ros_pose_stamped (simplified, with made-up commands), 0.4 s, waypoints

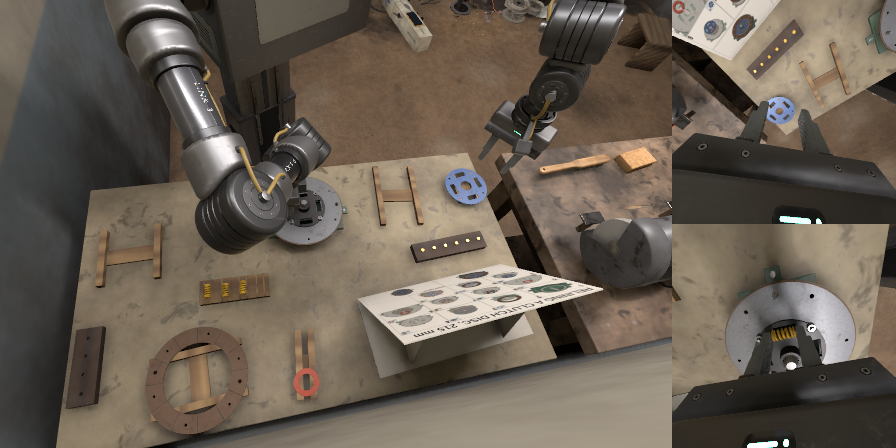R 275 -151 71, 0 0 -100, -89 45 0, 33. L 550 199 309, 0 0 -100, -97 -22 0, 43. Base. Camera 672 -391 878, -31 34 -89, 61 79 9
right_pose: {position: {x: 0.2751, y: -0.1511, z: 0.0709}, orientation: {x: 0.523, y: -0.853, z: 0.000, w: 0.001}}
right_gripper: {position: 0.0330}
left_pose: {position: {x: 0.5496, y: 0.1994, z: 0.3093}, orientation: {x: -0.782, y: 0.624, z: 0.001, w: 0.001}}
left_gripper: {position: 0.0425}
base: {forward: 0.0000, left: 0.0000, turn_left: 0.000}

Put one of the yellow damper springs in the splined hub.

right_pose: {position: {x: 0.2751, y: -0.1509, z: 0.0633}, orientation: {x: 0.523, y: -0.853, z: 0.000, w: 0.001}}
right_gripper: {position: 0.0000}
left_pose: {position: {x: 0.5495, y: 0.1997, z: 0.3092}, orientation: {x: -0.782, y: 0.624, z: 0.001, w: 0.001}}
